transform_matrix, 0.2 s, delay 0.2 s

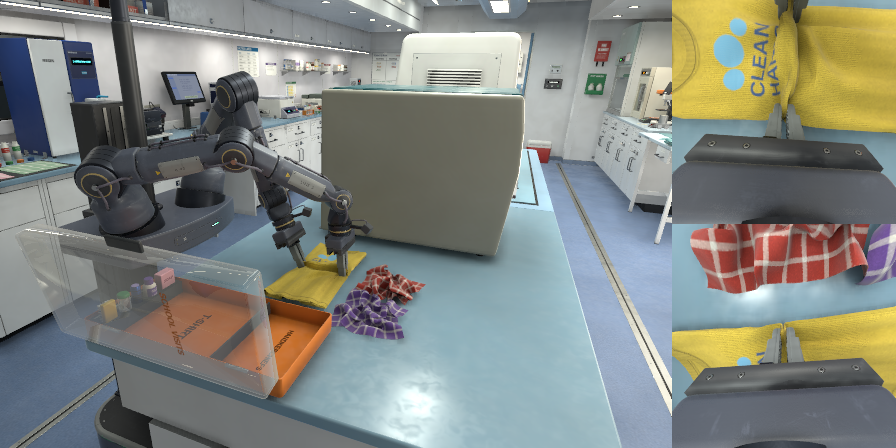R 592 113 17, 9 1 -100, -1 -100 -1, 7. L 455 110 18, 43 -1 -91, 0 -100 0, 6. Base. Camera 989 -946 579, -35 87 -34, 93 38 2
right matrix: 0.996 -0.013 0.088 0.592 -0.014 -1.000 0.008 0.113 0.088 -0.010 -0.996 0.017; gripper: 0.007
left matrix: 0.905 -0.004 0.425 0.455 -0.003 -1.000 -0.005 0.110 0.425 0.004 -0.905 0.018; gripper: 0.006
base: 0.000 0.000 0.000

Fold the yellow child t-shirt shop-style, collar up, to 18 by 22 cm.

right matrix: 0.996 -0.012 0.086 0.591 -0.012 -1.000 0.006 0.112 0.086 -0.007 -0.996 0.026; gripper: 0.006
left matrix: 0.907 -0.005 0.422 0.454 -0.003 -1.000 -0.005 0.111 0.422 0.004 -0.907 0.028
